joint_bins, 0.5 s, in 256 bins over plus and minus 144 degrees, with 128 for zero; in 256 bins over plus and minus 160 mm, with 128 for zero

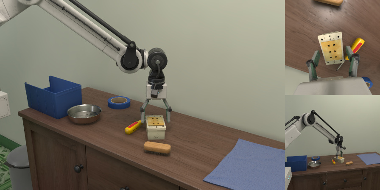R joints -38 59 127 0 90 88, 674 497 57, 0 0 -100, -77 -64 0, 88. Torso joints 345. Base. Camera 1280 -412 576, -56 75 -35, 80 60 1

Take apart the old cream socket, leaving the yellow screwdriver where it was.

128 128 128 128 128 128 97 128 128 128 128
